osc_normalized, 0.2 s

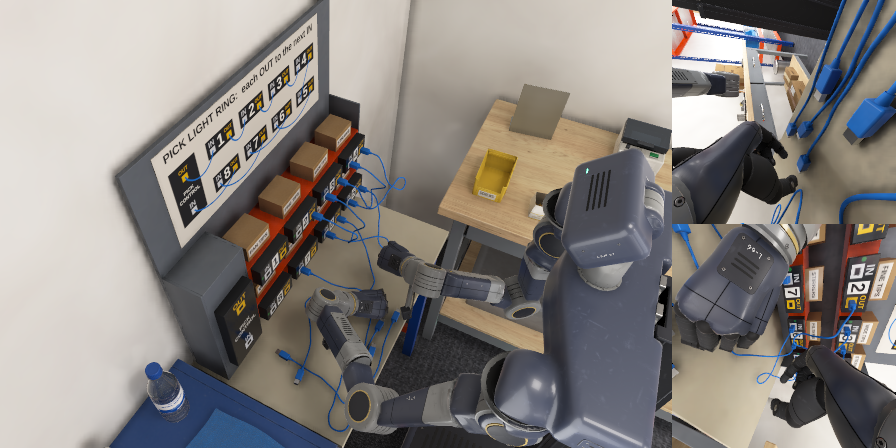R 428 -199 145, 2 -71 -71, 100 4 0, 14, tips 15 27 124, 15 68 126, 6 44 74, -10 40 66, -21 40 59. L 449 -110 39, 17 -68 -71, 97 25 0, 15, tips 15 -26 124, 15 -68 125, 6 -43 74, -10 -40 66, -22 -40 59. Base. Camera 194 637 1280, 30 -58 -76, -89 -46 1

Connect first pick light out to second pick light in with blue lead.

[0.000, 0.000, 0.000, 0.000, 0.000, 0.000, 0.72, 0.000, 0.000, 0.000, 0.000, 0.000, 0.000, 0.000, 0.000, 0.000, 0.000, 0.000, 0.000, 0.000, 0.000, 0.000, 0.001, 0.001, -0.003, 0.000, 0.000, 0.000, 0.68, 0.000, 0.000, 0.000, 0.000, 0.000, 0.000, 0.000, 0.000, 0.000, 0.000, 0.000, 0.000, 0.000, 0.000, 0.000, 0.000, 0.000, 0.000]
